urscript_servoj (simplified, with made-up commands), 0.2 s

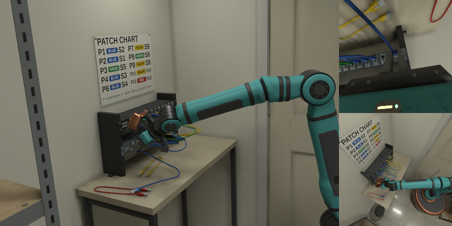R joints -32 8 97 -37 34 50, 796 379 127, 76 9 -64, -11 99 0, 13. Camera -175 1374 599, 60 -76 -23, -79 -61 -6
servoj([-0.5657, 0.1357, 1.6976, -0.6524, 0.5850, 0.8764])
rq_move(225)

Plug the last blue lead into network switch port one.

servoj([-0.4953, 0.1234, 1.7287, -0.5998, 0.5331, 0.7932])
rq_move(255)
